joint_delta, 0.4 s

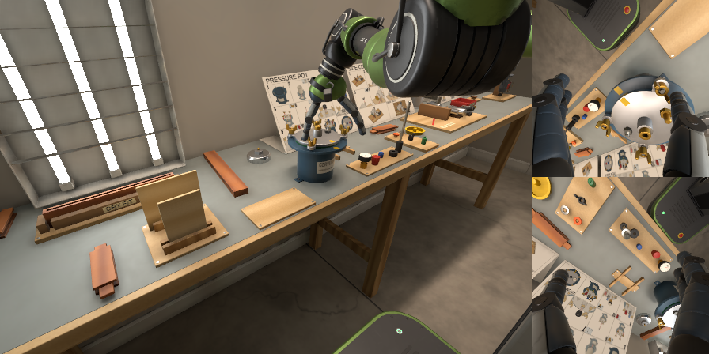R joints 11 -6 114 -20 -72 -149, 463 -335 242, 0 0 -100, -74 67 0, 126, tips 0 -80 142, 12 79 144, -12 79 144. L joints -34 -1 99 -27 -90 -108, 414 26 178, -16 -13 -98, 75 63 -21, 126, tips 0 78 145, 12 -74 147, -12 -74 147. Torso joints 835. Base. Camera -44 535 428, 73 -46 -50, -55 -83 -4

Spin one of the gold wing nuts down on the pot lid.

R501500500500500500500t500499500i500500500m500500500 L495503524500477490500t500499500i500500499m500501501 B500500500
